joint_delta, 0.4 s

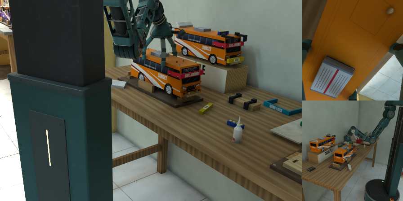R joints -11 25 100 -22 -92 -151, 546 51 157, -1 0 -100, -91 42 1, 140, tips 0 -84 151, 65 38 152, -65 37 152. Torso joints 725. Base. Camera -679 -536 481, 83 42 -36, 46 -89 3

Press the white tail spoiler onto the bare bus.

R493499502491505504485t500520504i487492502m510493502
